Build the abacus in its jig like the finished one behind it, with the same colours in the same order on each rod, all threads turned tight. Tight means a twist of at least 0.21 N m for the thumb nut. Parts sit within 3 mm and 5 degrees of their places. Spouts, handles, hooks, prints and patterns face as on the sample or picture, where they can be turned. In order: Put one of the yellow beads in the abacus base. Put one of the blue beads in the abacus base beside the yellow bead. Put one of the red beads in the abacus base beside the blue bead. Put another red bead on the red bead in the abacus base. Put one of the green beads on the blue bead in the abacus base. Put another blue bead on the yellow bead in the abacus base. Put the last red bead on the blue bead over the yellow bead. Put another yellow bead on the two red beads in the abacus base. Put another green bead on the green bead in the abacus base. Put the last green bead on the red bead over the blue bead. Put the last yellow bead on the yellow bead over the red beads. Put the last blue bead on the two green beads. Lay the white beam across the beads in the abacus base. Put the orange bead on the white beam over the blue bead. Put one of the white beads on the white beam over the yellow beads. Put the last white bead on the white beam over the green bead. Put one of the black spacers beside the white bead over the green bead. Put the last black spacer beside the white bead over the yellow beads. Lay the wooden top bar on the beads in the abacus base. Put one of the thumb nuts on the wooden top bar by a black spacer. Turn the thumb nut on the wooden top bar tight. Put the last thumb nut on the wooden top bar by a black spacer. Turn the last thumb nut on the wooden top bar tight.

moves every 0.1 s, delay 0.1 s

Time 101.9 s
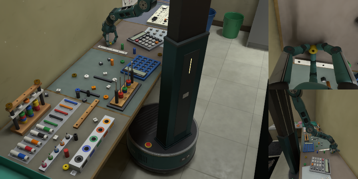C539 R456746682500600500575500433022t500480652i516509652m483510651e520659638

R504457479
R506459466500498500500
R508467456500497500500
R509474450500496499500
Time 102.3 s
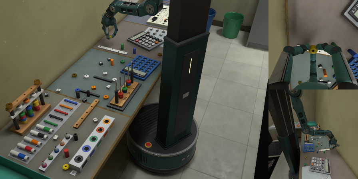C539 R458729672500600500576500435022t500480652i516509652m483510651e531662630

R509478448499496499500
R509483446499496500500
R509488445499497500500
R509490444499497500500
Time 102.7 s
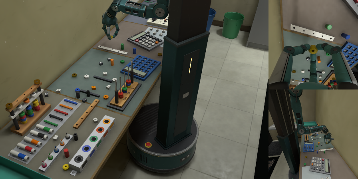C539 R462721651500600500580500439022t500480652i516509652m483510651e541663625

R509491445498497500500
R510492445498497500500
R510492444498497500500
R509492444498496500500
